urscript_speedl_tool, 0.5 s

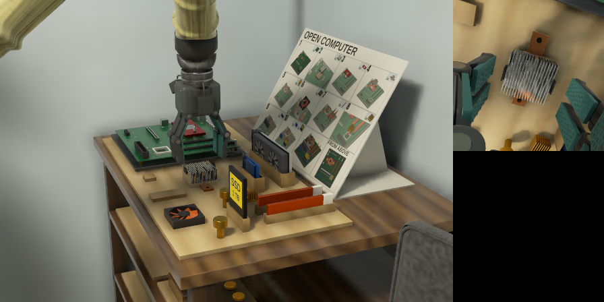R -62 468 1265, 0 100 0, 93 0 37, 79. Camera 544, 0 35 94, 100 1 0

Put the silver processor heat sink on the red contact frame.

speedl(in_tool([0.001, -0.001, 0.054, 0.00, -0.01, 0.01]), a=5)
rq_move(76)
